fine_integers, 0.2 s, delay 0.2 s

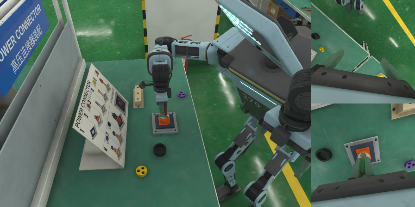R 412 -303 101, -1 0 -100, -50 -87 0, 11. L 430 257 375, 0 0 -100, 0 100 0, 110. Base. Camera 882 422 898, -39 -64 -66, -84 54 -3
41200,-30296,10144,30327,-8098,-83,1103,42977,25686,37459,-12,31402,-25,11000,0,0,0

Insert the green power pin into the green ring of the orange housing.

41203,-30295,7509,30342,-8104,-112,4,43051,25654,37440,-12,31410,-18,11000,-7,-1,-1
